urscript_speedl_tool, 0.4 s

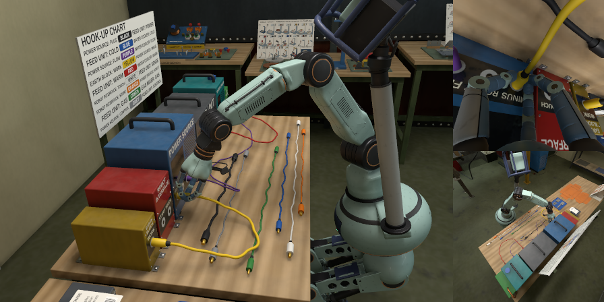R -159 639 955, -43 90 -5, -19 -14 -97, 10, tips 0 -29 145, 7 1 147, -2 1 146. Base. Camera 719, -2 46 89, 100 5 0

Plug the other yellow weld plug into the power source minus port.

speedl(in_tool([0.017, 0.001, -0.009, 0.00, 0.00, 0.00]), a=5)
rq_move(197)
set_thumb([0.000, 0.000, 0.000])
set_index([0.000, 0.000, 0.000])
set_middle([0.000, 0.000, 0.000])
set_base([0.000, 0.000, 0.000])
